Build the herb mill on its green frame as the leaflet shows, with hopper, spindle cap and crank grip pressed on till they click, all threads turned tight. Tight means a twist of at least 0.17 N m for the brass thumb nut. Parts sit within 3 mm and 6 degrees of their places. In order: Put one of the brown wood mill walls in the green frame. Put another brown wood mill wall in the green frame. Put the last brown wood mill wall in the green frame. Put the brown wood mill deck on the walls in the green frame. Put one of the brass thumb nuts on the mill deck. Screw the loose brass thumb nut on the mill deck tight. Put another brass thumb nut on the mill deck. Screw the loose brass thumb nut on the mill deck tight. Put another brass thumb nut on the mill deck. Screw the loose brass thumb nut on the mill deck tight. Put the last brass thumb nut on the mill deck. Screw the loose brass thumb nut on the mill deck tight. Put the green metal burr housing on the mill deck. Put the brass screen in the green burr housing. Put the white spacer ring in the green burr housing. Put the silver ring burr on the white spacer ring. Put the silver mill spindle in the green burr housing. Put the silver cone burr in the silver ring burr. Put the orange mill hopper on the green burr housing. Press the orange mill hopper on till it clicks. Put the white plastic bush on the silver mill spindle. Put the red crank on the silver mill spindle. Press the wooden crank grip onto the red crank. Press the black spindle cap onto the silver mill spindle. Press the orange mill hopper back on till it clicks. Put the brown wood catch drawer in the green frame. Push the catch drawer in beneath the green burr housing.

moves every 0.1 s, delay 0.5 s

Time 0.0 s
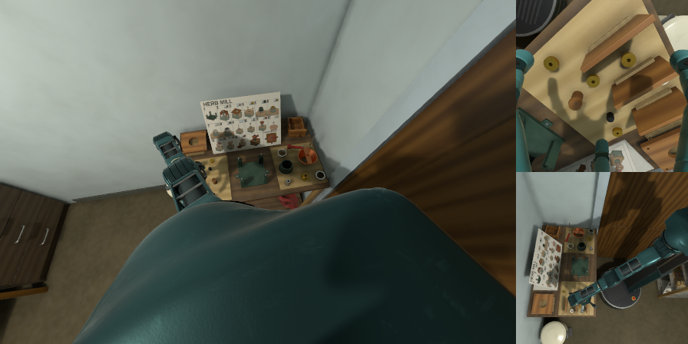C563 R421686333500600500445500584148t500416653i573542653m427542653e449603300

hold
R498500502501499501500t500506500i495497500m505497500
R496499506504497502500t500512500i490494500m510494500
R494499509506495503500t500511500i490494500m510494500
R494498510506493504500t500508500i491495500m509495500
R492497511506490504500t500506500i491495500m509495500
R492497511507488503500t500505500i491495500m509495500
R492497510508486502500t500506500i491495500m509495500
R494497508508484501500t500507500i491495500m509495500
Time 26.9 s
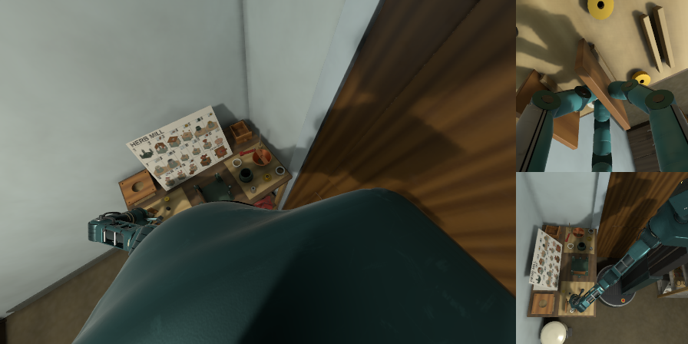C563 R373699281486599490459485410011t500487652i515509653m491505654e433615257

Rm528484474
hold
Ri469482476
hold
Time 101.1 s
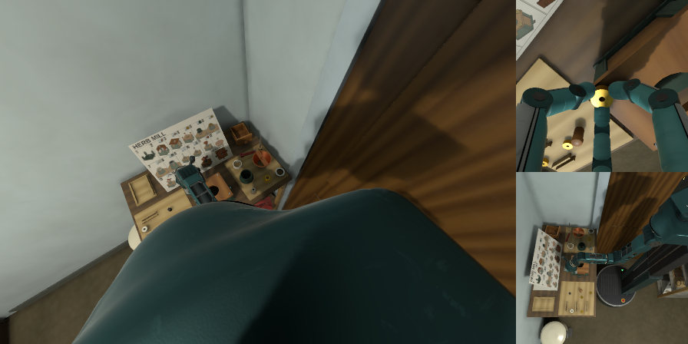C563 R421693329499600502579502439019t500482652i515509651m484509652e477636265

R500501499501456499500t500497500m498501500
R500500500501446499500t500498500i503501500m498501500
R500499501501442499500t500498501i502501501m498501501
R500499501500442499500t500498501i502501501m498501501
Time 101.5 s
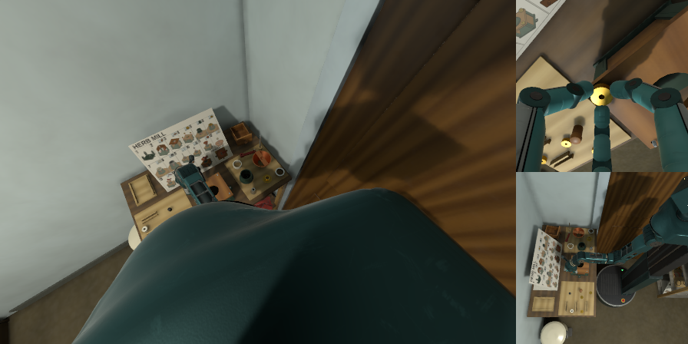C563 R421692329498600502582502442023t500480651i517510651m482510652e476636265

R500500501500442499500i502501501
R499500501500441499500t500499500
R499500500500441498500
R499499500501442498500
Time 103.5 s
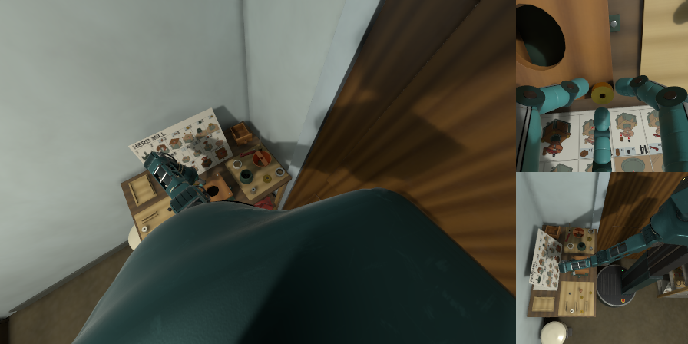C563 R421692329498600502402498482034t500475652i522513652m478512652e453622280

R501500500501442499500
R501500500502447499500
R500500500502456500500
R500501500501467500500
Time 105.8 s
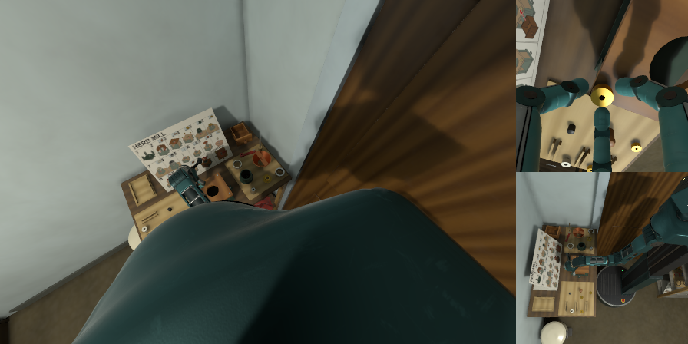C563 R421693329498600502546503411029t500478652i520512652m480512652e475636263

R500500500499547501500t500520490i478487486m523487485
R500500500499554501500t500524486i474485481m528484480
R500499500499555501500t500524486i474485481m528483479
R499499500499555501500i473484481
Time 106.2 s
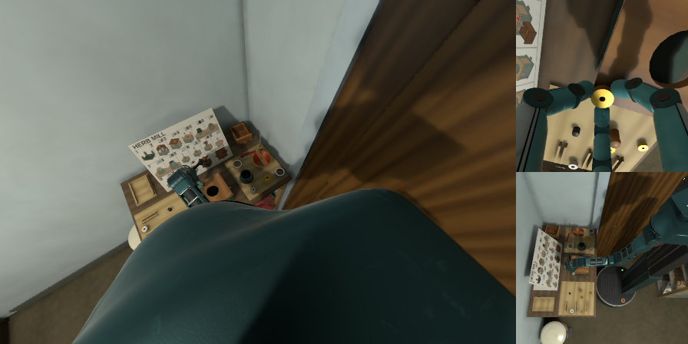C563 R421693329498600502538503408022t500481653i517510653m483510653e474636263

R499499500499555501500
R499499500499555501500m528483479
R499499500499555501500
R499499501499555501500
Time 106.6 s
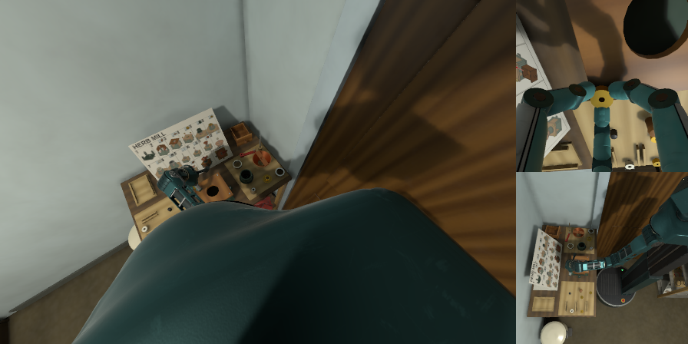C563 R421693329498600502479501402018t500483652i515508651m484509652e468634266

R499499501498555501500
R500499501498555501500
R500499501499555502500
R500498501499555502500
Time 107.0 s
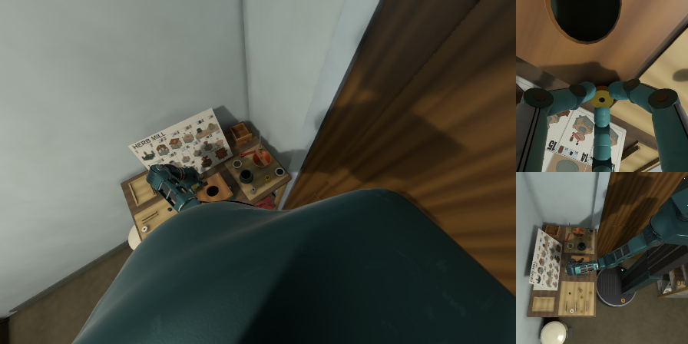C563 R421694329498600502417499445018t500483651i515508651m485509651e457626275

R500498501499555502500
R500499501499555502500
R500499501499556502500
R501499501499556503500
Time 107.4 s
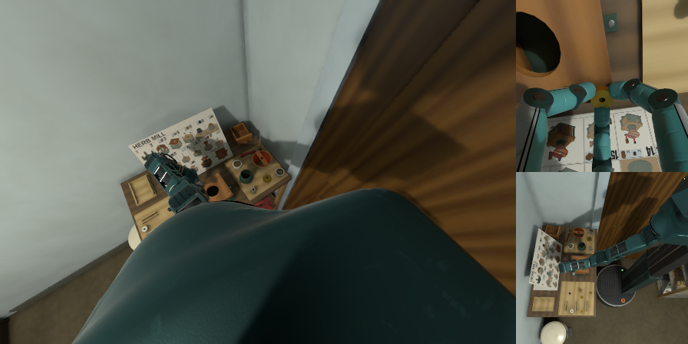C563 R421694329499600502402498519018t500483651i515509651m485509651e449615287

R501499502499556503500
R501499501500556503500
R501499501500556502500
R501499501500556502500
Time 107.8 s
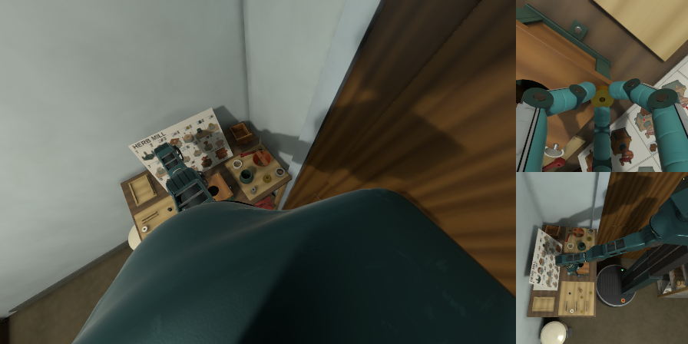C563 R421693329500600503442498582018t500483651i515509651m485509651e450609295

R501499501500556502500i473484480m527483480
R501498501500556503500
R501498501500556503500i473484480m527483480
R501499501501556502500i473484480m527483480
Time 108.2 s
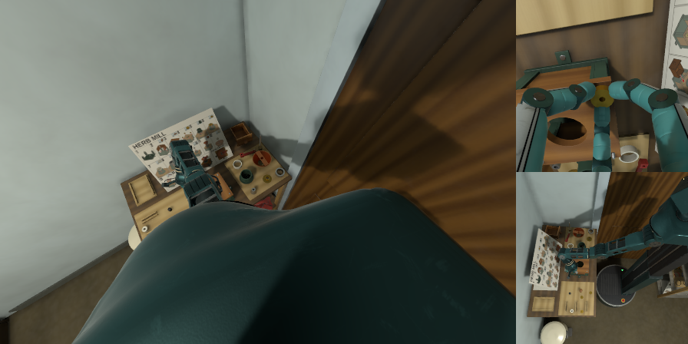C563 R421694329500600502526498597018t500483651i515509651m485509651e463620290

R501498500501555502500m527483480
R501498500501555502500m527483480
R501498500501554502500m527483480
R501498500501546502500i473484481m527483480
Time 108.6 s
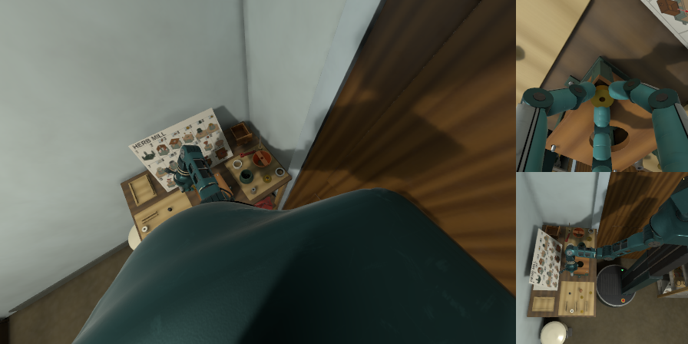C563 R421694329500600501581499559018t500483651i515509651m485509651e470628282

R500498500502535502500m527482480
R500498500502519501500i473484481m527482480
Ri473484481m527482480
Rt500521488i476485483m525484482
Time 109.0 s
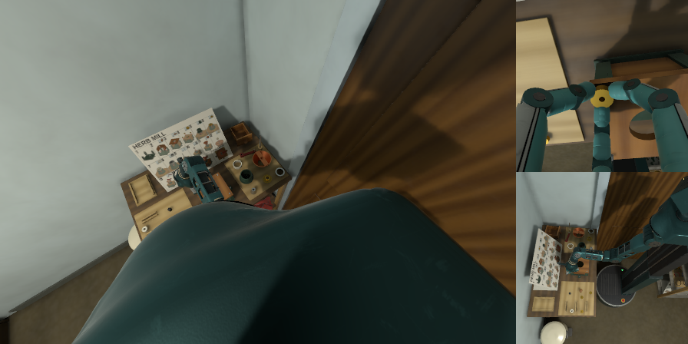C563 R421694329499600500597501476018t500483651i515509651m485509651e476635268

Rt500520489i477486485m523484484
Rt500516492i482488489m519487488
R500498500500501500500i482488489m519487488
Rt500509496i490494495m510493495
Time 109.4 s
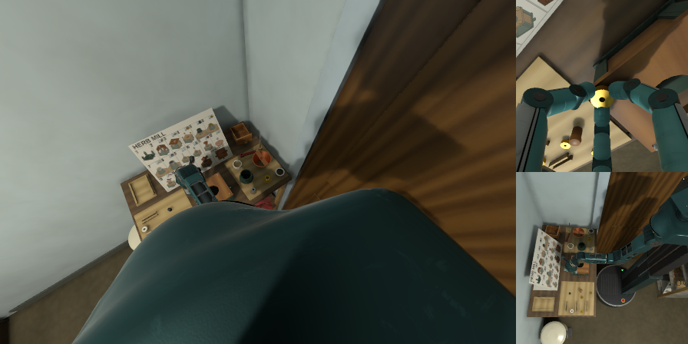C563 R421694329499600502579502439018t500483651i515509651m485509651e476636265

R500498500500500500500t500501500i499500500m501500500
R500498500500498500500t500499500i501500500m499500500
R501497500t500499499i501500499m499500499
R500498500500493500500t500499499i501501499m499501499
R500499500500484500500t500498499i502501499m499501499
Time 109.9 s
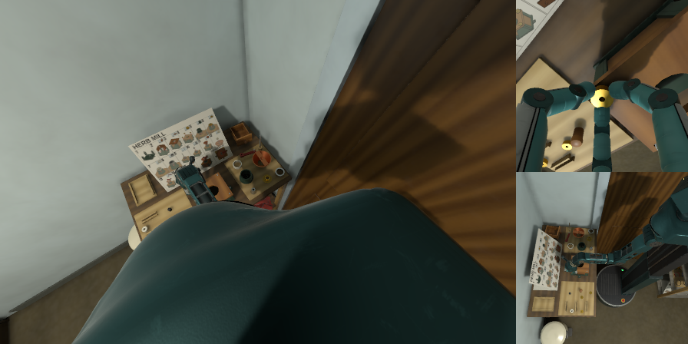C563 R421694329499600502579502439018t500483652i515509651m485509651e476636265

R501500500500471499500t500495500i504502500m496502500
R501500500501456499500t500495501i504502501
R500500500501446499500m497502501
R500500501501442499500i502501501
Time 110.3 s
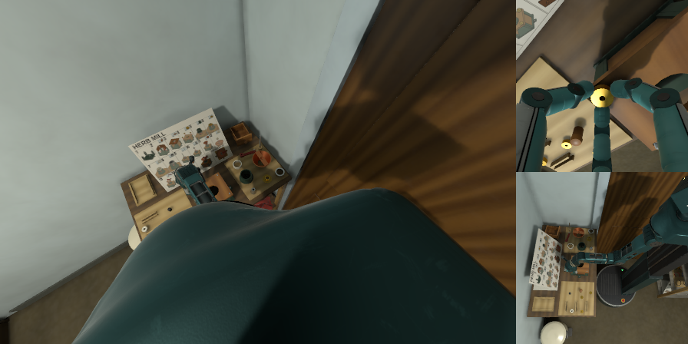C563 R421693329499600502580502440023t500481652i517510652m483510652e476636265

R499500501500442499500t500499500
R499500501500442499500
R500499500500442499500
R500499500500442499500
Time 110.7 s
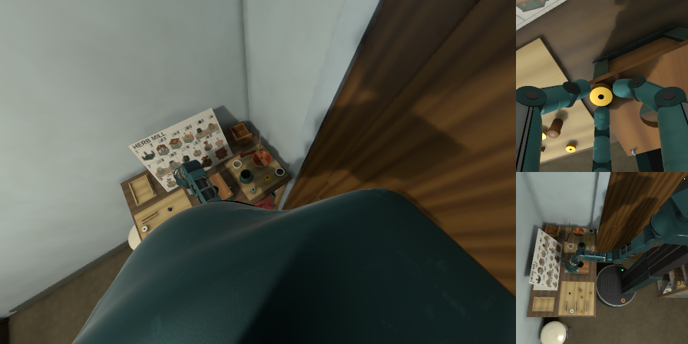C563 R421693329499600502597501475031t500476652i520512652m480512652e476635269

R500499500501442498500
R499500500501442498500
R499500500501442498500
R499499500500441498500
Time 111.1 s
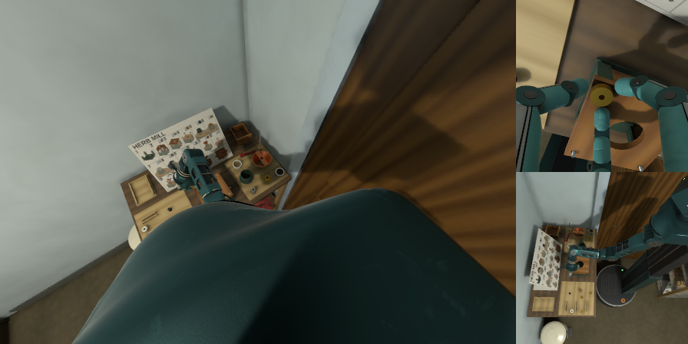C563 R421693329499600503585500553034t500475652i522513652m478513652e471629281

R500499500500441498500
R500499500501442498500
R500500499501442499500
R499500499501442499500
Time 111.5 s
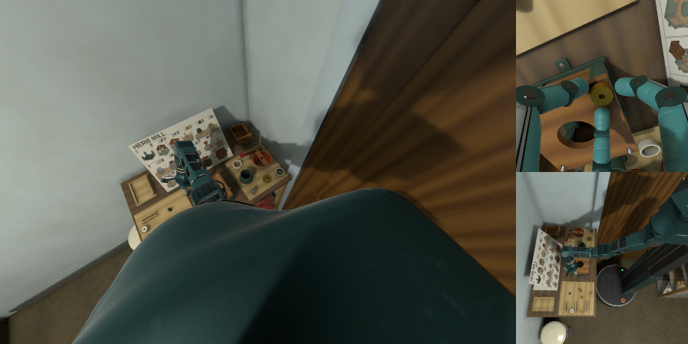C563 R421693329498600503509497600034t500475652i522513652m478513652e458616293

R499500499501442499500
R499500500502442499500
R500501500502442498500
R500501500502442499500
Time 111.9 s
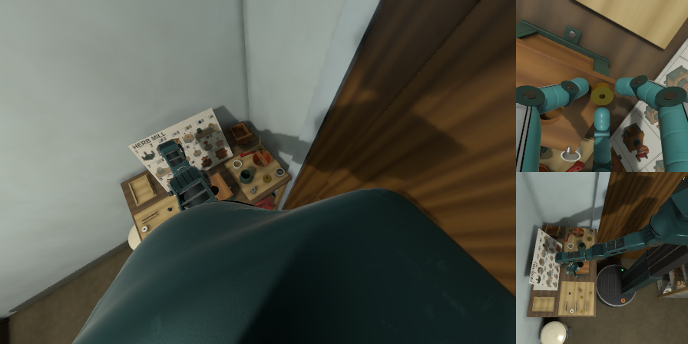C563 R421693329498600502433497574034t500475652i522513652m478513652e449609294

R500500499502442499500
R501500499502442499500
R501500499502442499500
R500500499501442499500
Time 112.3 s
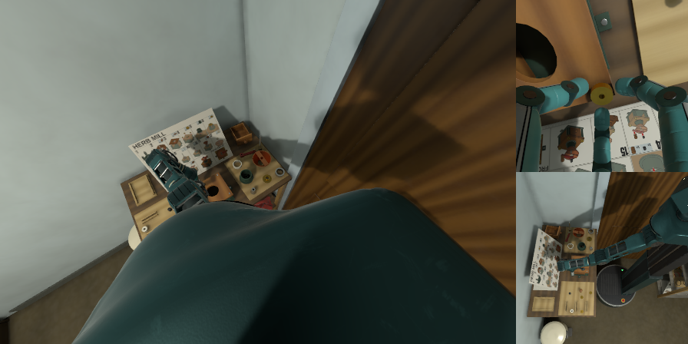C563 R421692329498600501401498512034t500475652i522513652m478513652e450616286

R500500500501442499500
R501501500501441499500
R501501500502447500500
R500500500501456500500
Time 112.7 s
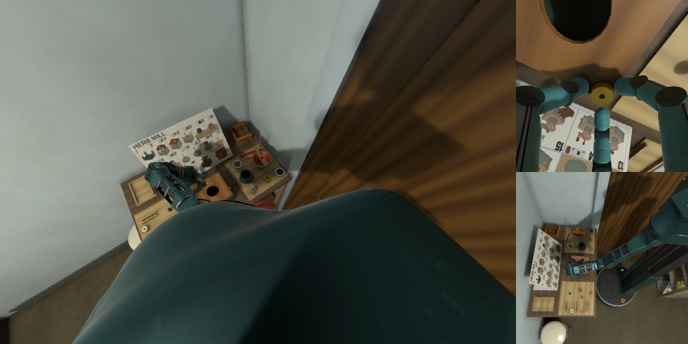C563 R421693329498600502423500436034t500475652i522513652m478513652e458627274

R500499501501467500500
R500500501500478500500
R500501500500488501500
R500501500500495501500
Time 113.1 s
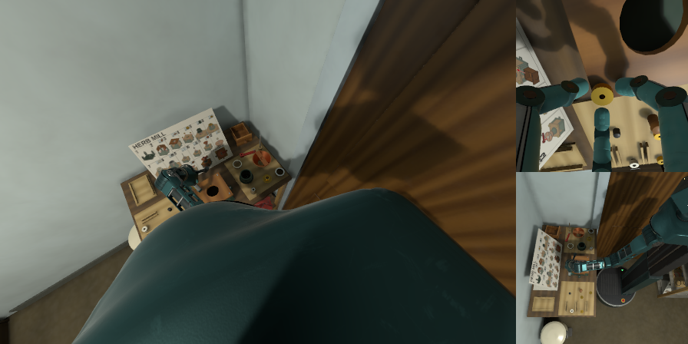C563 R421693329500600501505501400034t500475652i522513652m478513652e471635265

hold
R500499499500500500500
hold
R500500500
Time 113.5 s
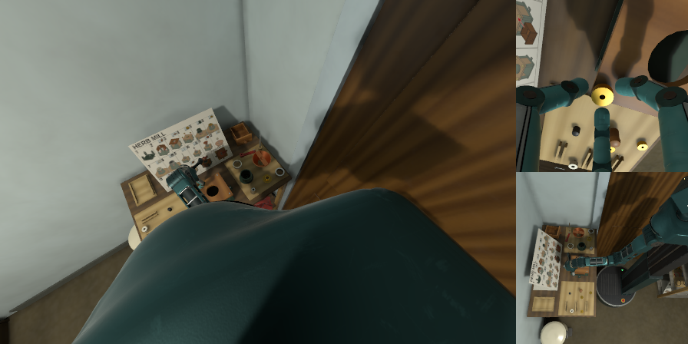C563 R421692329499600502543502410034t500475652i522513652m478513652e474636264

Rt500505500i496497500m504498500
R500502500500501500500t500510500
R500502500500503500500t500504500i495497500m504498500
R500501500500504500500t500505500i495497500m504498500
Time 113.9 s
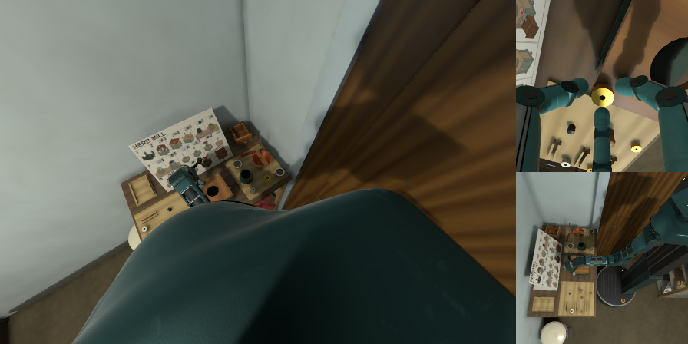C563 R421693329498600502547503412034t500475652i522513652m478513652e475636264

R500500500500509500500t500499500m504498500
R500500500500517500500t500505498i493496497m506496497
R500501499499529500500t500516492i480488487m519489488
R500501499499544501500t500525486i471483478m529483479
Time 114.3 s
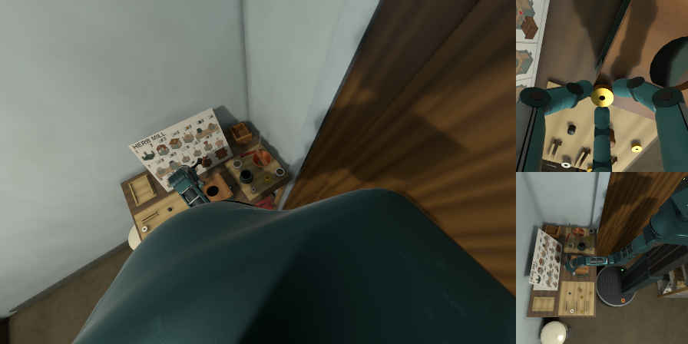C563 R421693329498600502546503411025t500481652i518511653m481511652e475636263

R500500500499554501500
R500499500499558501500t500523487i473484481m527484481
R499499500499558501500i473484480m528484480
R499499500499558501500t500523487
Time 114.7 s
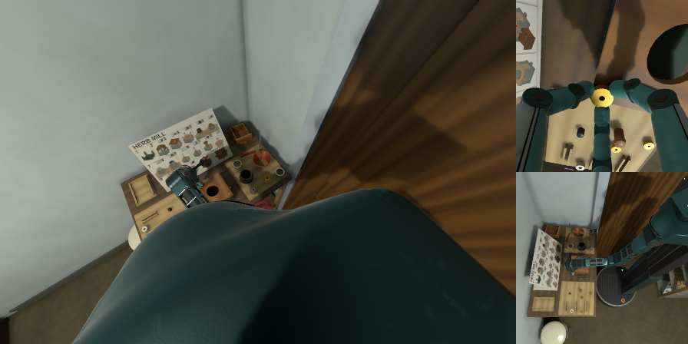C563 R421693329498600502530503405020t500482652i516509653m484509652e474636264

R499499500499558501500
R499499501499558501500
R499499501498558501500
R499499501498559501500
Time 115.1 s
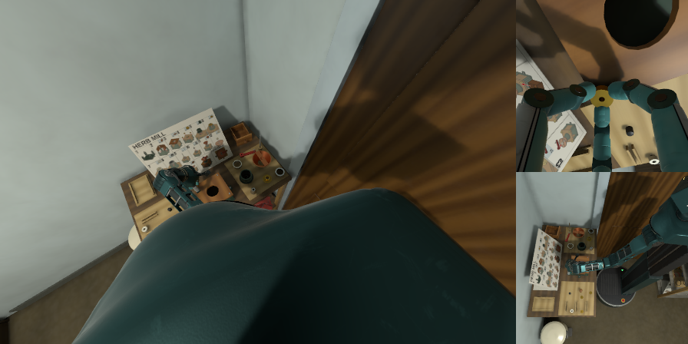C563 R421693329498600502448501414018t500483652i514508651m484509651e463631270

R499499501498559501500
R500499501499558502500
R500499501499558502500
R500499501499558502500
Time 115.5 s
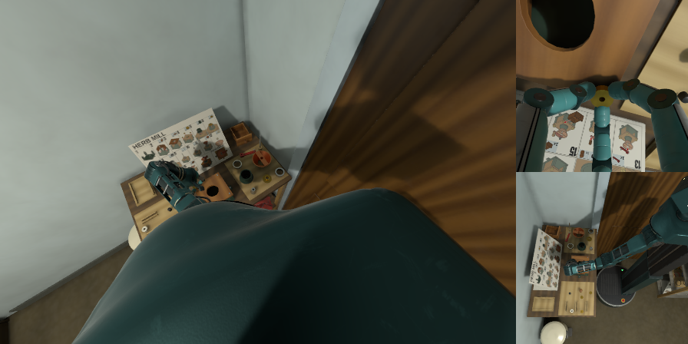C563 R421693329498600503402499479018t500483652i515508651m485509651e453621280

R501499502498559503500
R501499502498559503500
R501499502499559503500
R501499502499559502500t500523486i472483479m528483479
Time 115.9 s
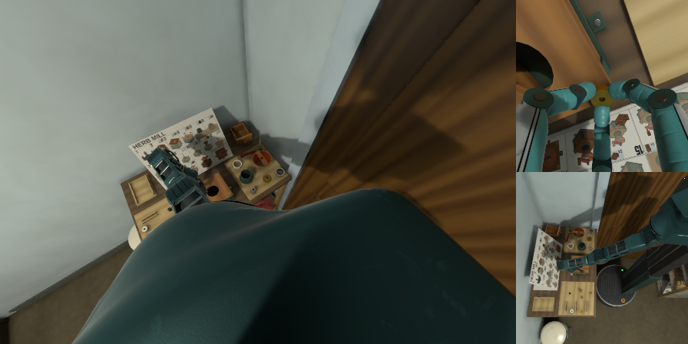C563 R421694329499600503412498548018t500483651i515508651m485509651e449612290

R501499501499553502500
R501499501499543502500
R501499501500529502500
Rt500523486i470482477m529482478
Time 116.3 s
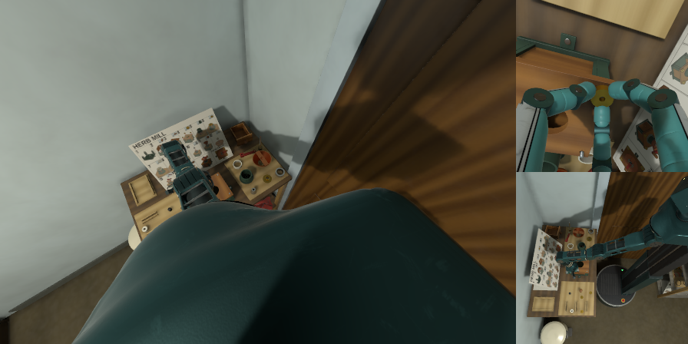C563 R421693329500600502485498599018t500483651i515509652m485509651e456613295

R502499502501505502500t500523486i467481474m531482476
Rt500524485i466480473m532481475
R502499502
hold
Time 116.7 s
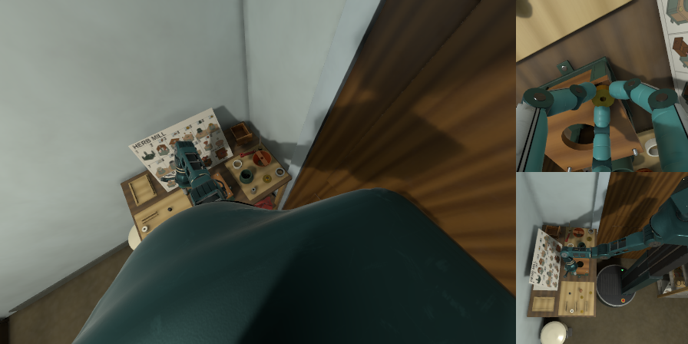C563 R421693329500600501543499590018t500485651i516509652m484509651e464621290

Rt500513494i481489489m518490490
R502499502500500500500t500499500i499500500m501500500
R502498502i501500500m499500500
R501498502501499500500t500499500i501500500m499501500
